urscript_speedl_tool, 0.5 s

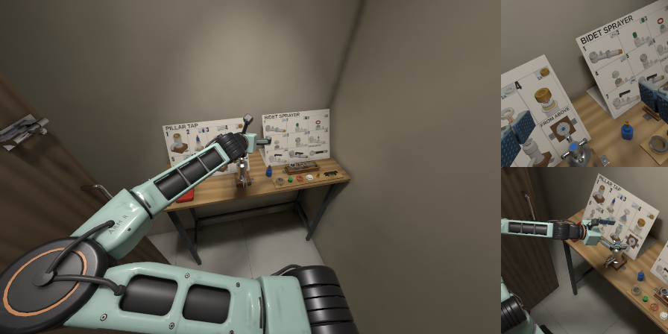R 2 378 614, 21 42 88, 97 -2 -22, 138. Base. Camera 673, 0 67 75, 100 0 0

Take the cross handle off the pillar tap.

speedl(in_tool([-0.106, -0.059, -0.008, 0.22, -0.30, -0.08]), a=5)
rq_move(0)
set_base([0.000, 0.000, 0.000])
